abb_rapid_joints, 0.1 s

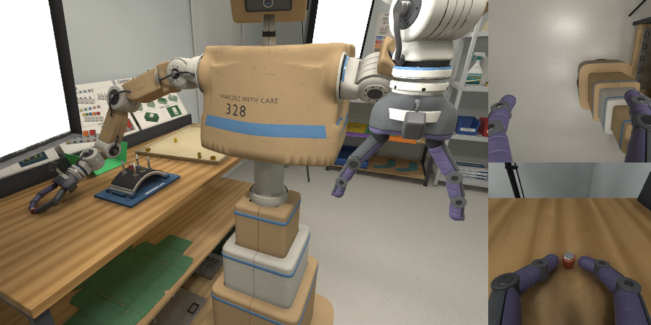R joints 7 77 -76 65 47 4 -171, 377 -666 14, 91 -11 -41, -12 -99 0, 22, tips 0 -21 146, 0 18 146. L joints 144 35 -134 100 -75 39 -126, 388 331 286, 0 0 -100, 0 -100 0, 126, tips 0 75 146, 0 -74 147. Torso joints 499. Base. Camera 787 296 485, -83 -41 -38, -44 90 -2
T_ROB_R: MoveAbsJ [6.7,76.5,-76.1,64.8,47.0,4.3,-170.6], vmax, fine, tool0;
T_ROB_R: g_MoveTo 22.4;
T_ROB_R: Set_thumb [0.0,-21.2,146.1];
T_ROB_R: Set_index [0.0,17.8,145.9];
T_ROB_L: MoveAbsJ [143.7,34.8,-133.7,100.0,-74.7,38.8,-126.0], vmax, fine, tool0;
T_ROB_L: g_MoveTo 126.1;
T_ROB_L: Set_thumb [0.0,74.6,146.0];
T_ROB_L: Set_index [0.0,-74.0,146.6];
Set_torso [499.2];
Set_base [0.0,0.0,0.0];

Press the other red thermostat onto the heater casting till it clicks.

T_ROB_R: MoveAbsJ [6.7,76.6,-76.1,64.9,47.0,4.2,-170.6], vmax, fine, tool0;
T_ROB_R: g_MoveTo 26.8;
T_ROB_R: Set_thumb [0.0,-21.9,146.1];
T_ROB_R: Set_index [0.0,21.0,146.5];
Set_base [0.1,0.0,0.0];
